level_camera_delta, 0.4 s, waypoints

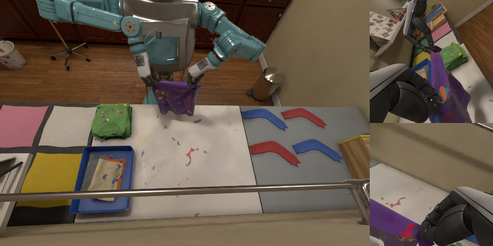R -83 582 488, 35 94 3, -5 5 -100, 0, tips 16 38 125, 21 51 125, 5 47 125. L 94 581 495, 0 100 -1, 93 1 38, 0, tips 15 -46 122, 22 -53 125, 4 -52 124. Base. Camera 905, 8 89 45, 100 -9 0

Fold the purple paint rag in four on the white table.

R499500499500500500501t503536481i498477488m500489493 L501501500500499500500t504476487i497520490m500509495 B500500500
